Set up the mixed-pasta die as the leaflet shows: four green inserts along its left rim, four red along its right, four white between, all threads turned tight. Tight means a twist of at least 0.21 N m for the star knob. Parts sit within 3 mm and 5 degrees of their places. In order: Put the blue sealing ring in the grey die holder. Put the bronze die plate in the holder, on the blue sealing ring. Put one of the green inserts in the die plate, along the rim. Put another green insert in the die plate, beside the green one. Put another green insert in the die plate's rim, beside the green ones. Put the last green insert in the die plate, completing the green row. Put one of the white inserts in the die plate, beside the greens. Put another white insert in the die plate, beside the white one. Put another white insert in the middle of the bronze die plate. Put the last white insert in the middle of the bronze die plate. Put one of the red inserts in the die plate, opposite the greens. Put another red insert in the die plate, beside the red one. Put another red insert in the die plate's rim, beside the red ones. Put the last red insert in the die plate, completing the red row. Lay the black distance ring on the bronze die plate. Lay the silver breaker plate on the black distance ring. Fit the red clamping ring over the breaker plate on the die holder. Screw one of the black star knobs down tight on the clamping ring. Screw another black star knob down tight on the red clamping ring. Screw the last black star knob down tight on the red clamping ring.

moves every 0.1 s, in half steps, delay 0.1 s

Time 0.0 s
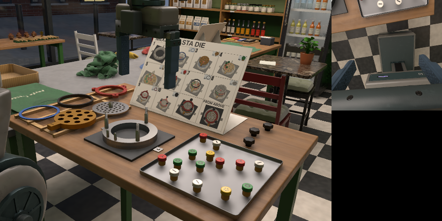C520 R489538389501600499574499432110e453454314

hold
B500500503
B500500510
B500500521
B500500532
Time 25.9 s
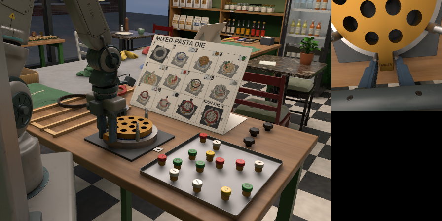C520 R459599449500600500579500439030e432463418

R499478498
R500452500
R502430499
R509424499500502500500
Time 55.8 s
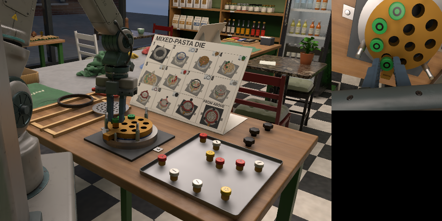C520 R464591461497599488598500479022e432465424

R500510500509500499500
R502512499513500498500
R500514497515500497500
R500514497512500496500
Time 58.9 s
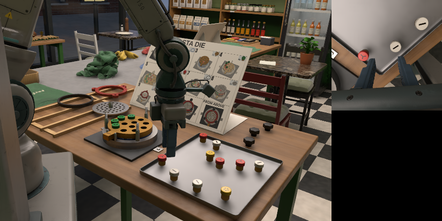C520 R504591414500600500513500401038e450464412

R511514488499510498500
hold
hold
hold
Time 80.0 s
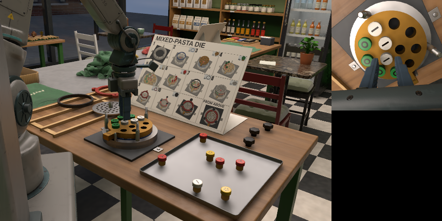C520 R470586467500600500541500409027e427465423

R538468449500478500500
R557492424499468498500
R570504407499462498500
R575506401498460501500
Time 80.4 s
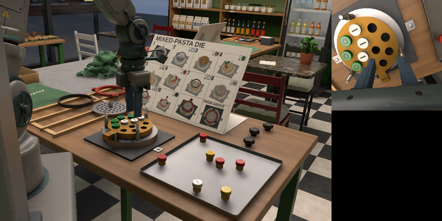C520 R481582452501600500560500420038e433461414

R575510398498458501500e539498480
R574512400500458500500e541502486
R574516400499458498500e547504487
R574518400499458498500
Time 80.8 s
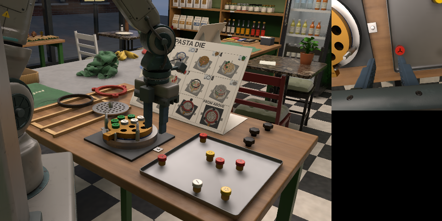C520 R497585430500600500582500443038e442461410

R574520400499458498500
R572520401499458498500
R568518406497462500500
R562516418500466500500
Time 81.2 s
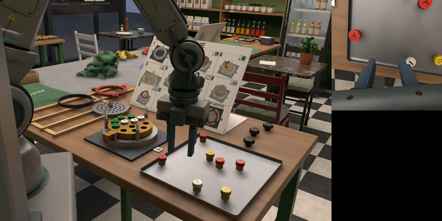C520 R513589409500600500595500470038e456464406

R543520443500474500500
R525520466499484498500
R510512486
R502504496
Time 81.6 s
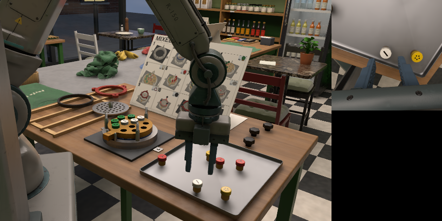C520 R519593400500600500598500483038e463467403

hold
hold
hold
R497518507
R496536512
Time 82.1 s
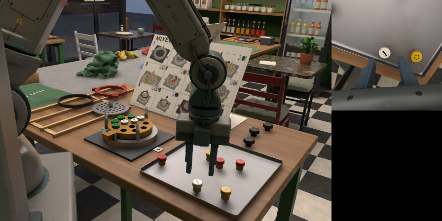C520 R519593401500600500598500482038e464468404

R498544511
R498538504
R499522498
R500508500
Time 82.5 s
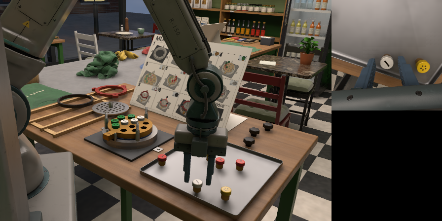C520 R519602402500600500598500482038e470471406

hold
hold
R500498500500498500462
hold
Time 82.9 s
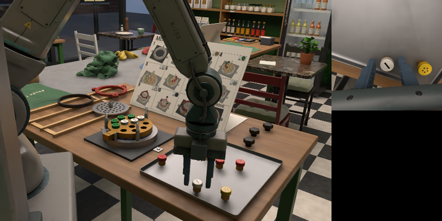C520 R519602402500600500598500483038e470471406

hold
hold
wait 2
R494476509500498500500
R484454523498494501500
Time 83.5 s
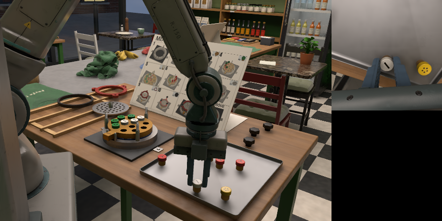C520 R519602403500600500599500483022e468470406

R462446551496486501500
R441450580496480501500
R431454597496476501500
R427456602496472501500
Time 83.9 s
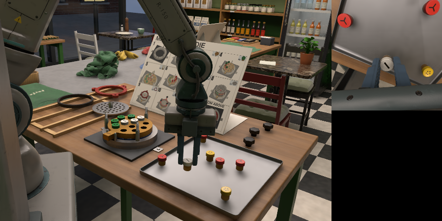C520 R509590416500600497600499495022e452464408

R426458603494472502500
R425458606493472500500
R424466607494472499500
R424476607496472501500
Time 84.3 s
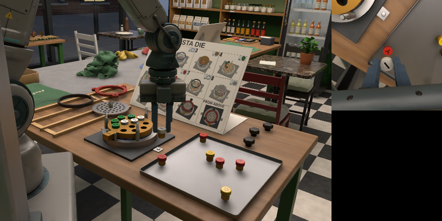C520 R493581438502600493599499516022e439460409

R427486605496472501500
R431498597494474499500
R448518573497480500500
R468536545497488500500
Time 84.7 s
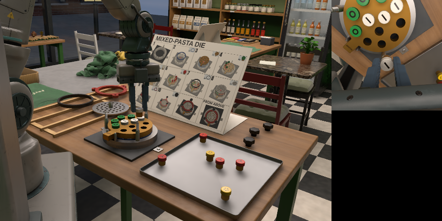C520 R478579459505599489593500536022e435462417

R488548521
R497548507
R500530497
hold
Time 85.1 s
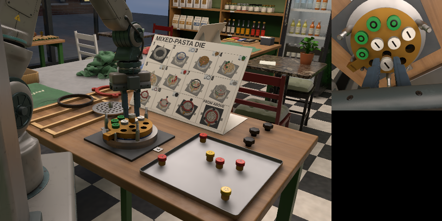C520 R475589463505599488592500539022e436466424

hold
hold
R500504503
R500510503503500500500
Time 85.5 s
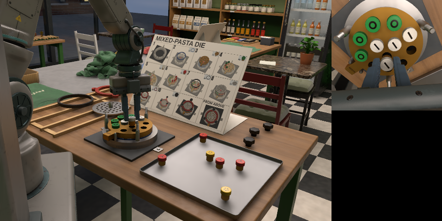C520 R475589463505599488592500539022e436466424

R500510503
R500508503503500500500
R500510500507500503500
R502512499513500505500
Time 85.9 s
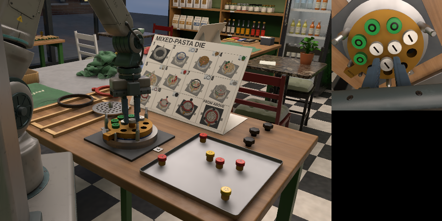C520 R475591464505599491592499539022e437467425

R502514499515500507500
R502514499513500505500
R502510499
hold
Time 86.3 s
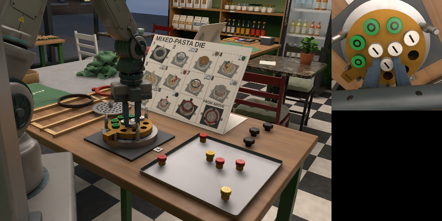C520 R475594463500600500592500539022e441466422

hold
R500502500500500500510
R500502500500500500505
hold
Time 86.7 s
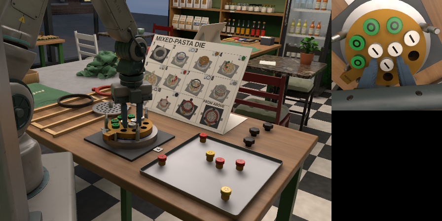C520 R475594463500600501592500539027e441466422

hold
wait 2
R503478500
R504454499
R510440493500502500500
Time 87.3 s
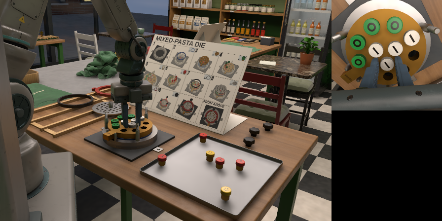C520 R476591464500600500592500539027e440464419

R524444486500506500511
R555466471500512500500
R584492456500518500500
R603506448500522500500
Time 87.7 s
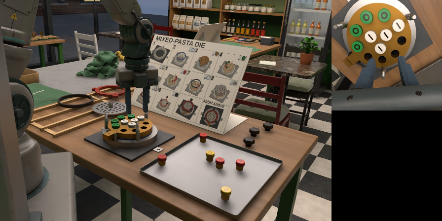C520 R484582459501600501595499532038e441462414

R609510443498526501500
R610512440500526500500
R611516439500524500500e555526515
R610518440499524498500e560530516
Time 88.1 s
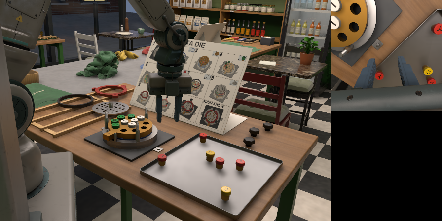C520 R507584447500600501599500514038e453467416

R609518443499526498500e566534510
R611518442500526500500e569536505
R608518442500524500500
R601516446499522498500
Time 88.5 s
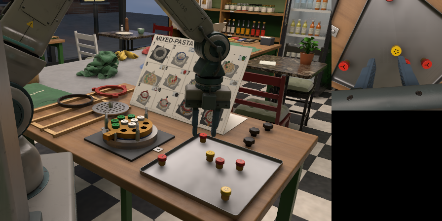C520 R531588434499600500600501495038e468475418

R590516451499520498500
R565518464502516499500
R537520479502510499500
R514512492
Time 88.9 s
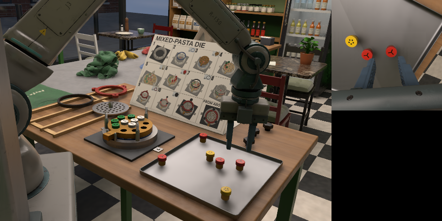C520 R549592425499600500598501482038e479483417

hold
hold
hold
hold
R499500508
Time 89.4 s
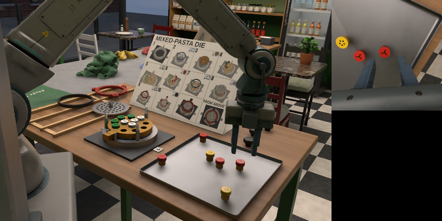C520 R550593425500600500598500481038e479483417

R496502515
R496502512
R499500506
hold
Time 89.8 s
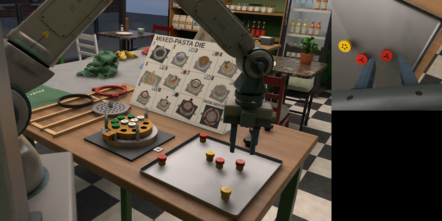C520 R549593427500600500598500481038e479483418

hold
R500518500
R500536500
R500542500500498500500
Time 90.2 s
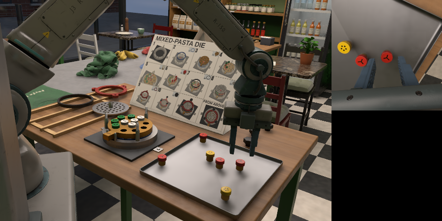C520 R549597427500600500598500481038e481485419

R498536501
R499522498
hold
hold
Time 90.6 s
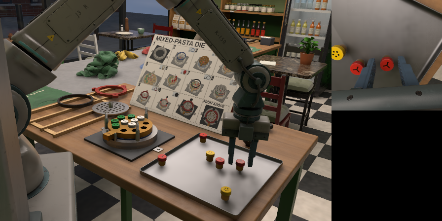C520 R549602427500600500598500482038e483487419

R500498500500500500462
hold
hold
hold
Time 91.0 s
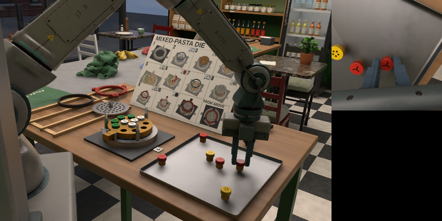C520 R549602427500600500598500482022e483487419

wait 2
R493480505500498500500
R482458513498492501500
R456452531497482500500
R431458548496472501500
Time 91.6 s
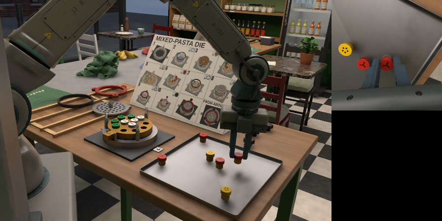C520 R545595430500600499599500489022e477482419

R414462558496464501500
R405464564496460501500
R402464566494458499500
R402464566493458500500
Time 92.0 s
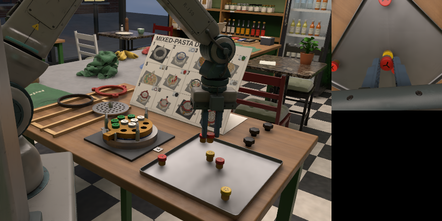C520 R525587443501600496598499518022e462473420

R402466566494458499500
R405468566494458499500
R403472568494458499500
R403480568494458499500
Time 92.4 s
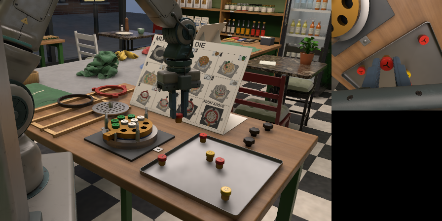C520 R504580458505600492588500548022e448467420

R409488561496462498500
R420500556497466500500
R444520539497476500500
R469540522500486500500
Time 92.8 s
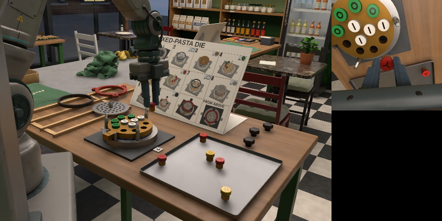C520 R487581469508599491573500568022e441466422

R487548509500494500500
R497544502
R500526500
hold
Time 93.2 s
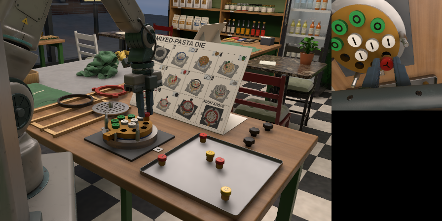C520 R485589470508599491571501570022e442469427

hold
hold
R500504503500498500500
R497508502
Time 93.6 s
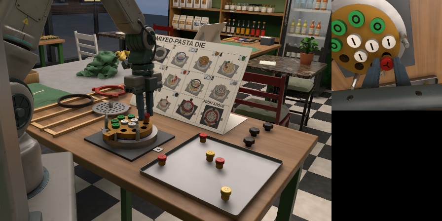C520 R485590470508599491571500571022e442469427

R497510502503498500500
R498508501
R500510500506500505500
R500514500510500510500
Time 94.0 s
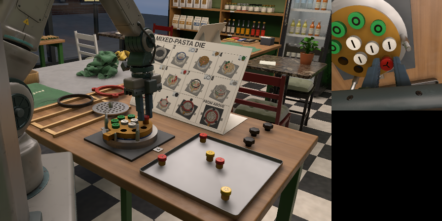C520 R485592470507600494570500571022e444470427

R502516499511500512500
R502516499510500510500
hold
R500502500
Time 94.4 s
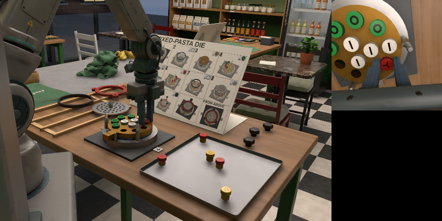C520 R485594470500600500570500571022e449470425

hold
hold
R500502500501500502510
R500502500501500502505
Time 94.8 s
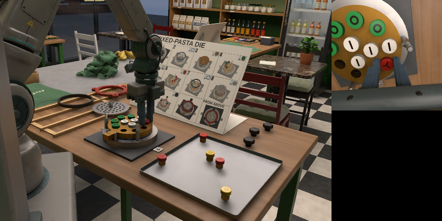C520 R485594470500600500570500571032e449470425

hold
hold
hold
hold
R500476500
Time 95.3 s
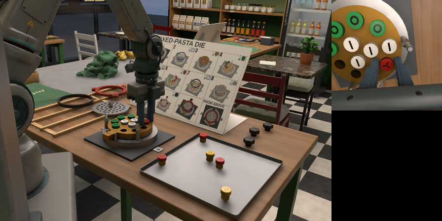C520 R485594470499600500570500571027e449470425

R503452500
R515440497500504500500
R533444494500510500511
R568470489500520500500e509502499
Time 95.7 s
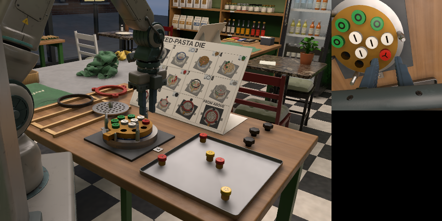C520 R489583470499600500573500569027e447466420

R599498485499528498500e535520519
R617518482499532498500e556534527
R623528480500534500500
R617532479500534500500
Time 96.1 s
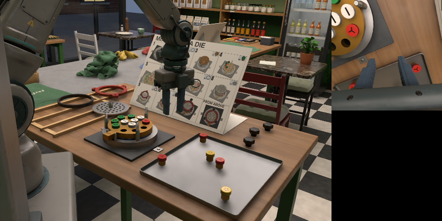C520 R512585466500600500587500550038e457473425

R605534483500530500500
R577534488500520500500
R546528492500512497500
R518516497500506497500
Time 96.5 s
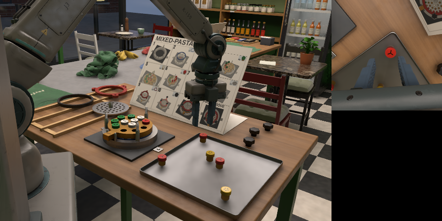C520 R530592463499600500594501535038e468482429

hold
hold
hold
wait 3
R498498501
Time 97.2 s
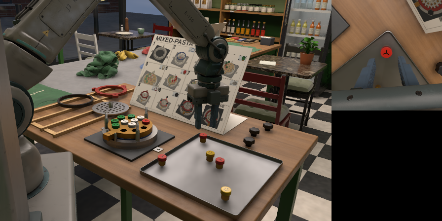C520 R530593463500600500594500534038e469482429

hold
hold
hold
R499518506500502500500
R496536512500504500500
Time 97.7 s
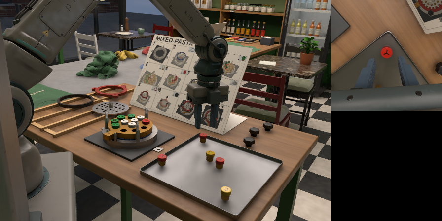C520 R530593463500600500594500534038e469483430

R497544510
R498540504
R500524500
hold
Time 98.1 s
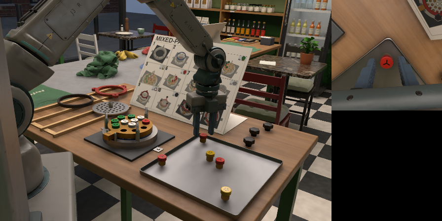C520 R529602465500600500595500533038e471487432

hold
R499498498500500500462
hold
R500500500
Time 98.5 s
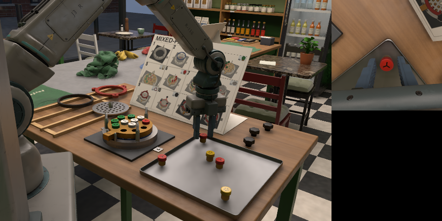C520 R529602465500600500595500533022e471487432

hold
hold
hold
R490474500
R474448498499496498500
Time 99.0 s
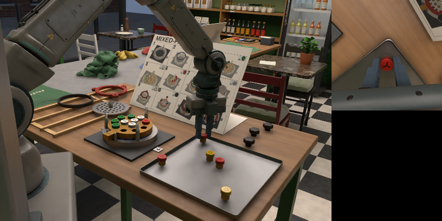C520 R529600465500600500595500533022e470486432

R441430495496490498500
R408428494492486499500
R389428495490482497500
R382436495490480497500
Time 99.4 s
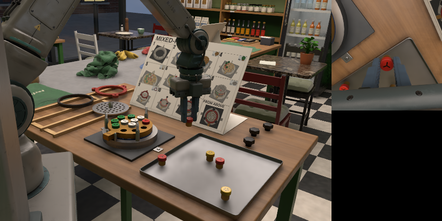C520 R511585464503600496591499542022e454472426

R378456493490480497500
R381478493490480497500
R409508495492484499500
R442532497494490499500
